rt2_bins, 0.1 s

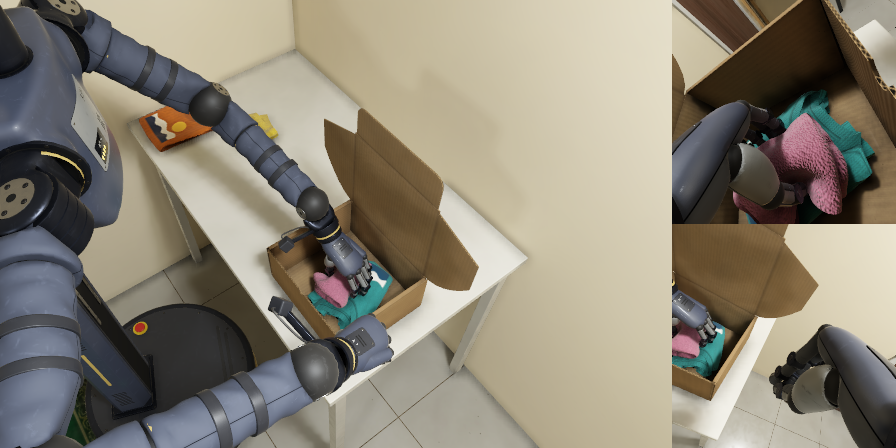R 477 -386 1084, 1 22 -97, 94 34 9, 0, tips 13 41 124, 22 49 125, 4 51 125, -13 51 121, -28 53 109. L 531 -128 826, 0 -2 -100, -53 85 -1, 59, tips 15 -11 125, 21 -82 126, 4 -87 125, -12 -80 121, -27 -82 109. Base. Camera 347 -730 1933, 16 56 -81, 96 -27 0

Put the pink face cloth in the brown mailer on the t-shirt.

0 128 128 128 128 128 128 255 128 128 128 128 128 128 128 128 128 128 128 128 128 128 128 127 128 128 128 128 128 102 128 128 128 128 128 128 128 128 128 128 130 128 128 128 128 128 128 128
